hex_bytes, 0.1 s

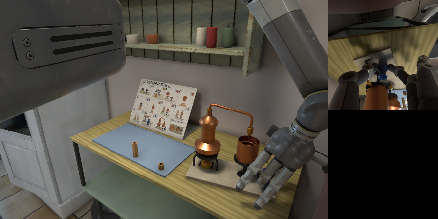R 290 428 513, -22 94 24, -74 0 -67, 22, tips 0 -25 175, 30 102 174, 0 21 177, -30 94 176. Base. Camera 484, -1 38 93, 100 2 0

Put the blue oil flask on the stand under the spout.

7EE7DE810800800800F30800800800800800800800800800800800800800800800
